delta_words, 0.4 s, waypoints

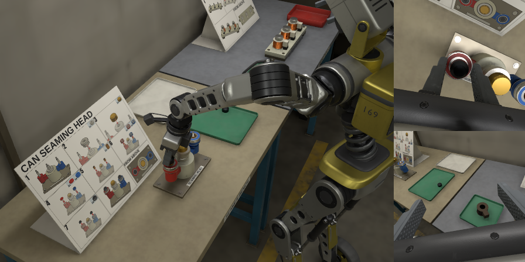R 478 681 1501, -93 34 -12, -16 -9 98, 110. L -91 867 907, -24 97 8, 30 0 95, 37. Base. Camera 1004, -1 65 76, 100 1 0

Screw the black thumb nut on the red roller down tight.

R right 0 L right 1 down 4 away 1 tipnear 4 tipright 12 B500500500
